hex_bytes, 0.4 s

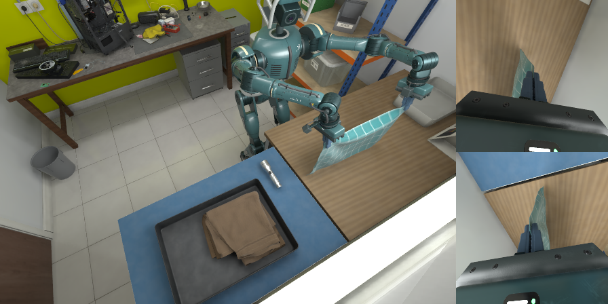R 373 731 499, 25 96 -13, -43 23 87, 2. L 766 728 690, 19 97 -18, 42 -24 -87, 2. Base. Camera 1021, -4 84 54, 100 4 0

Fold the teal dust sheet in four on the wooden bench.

7F78F486D7B47FB812FF480971A86A8337FC7FCFFE800800800
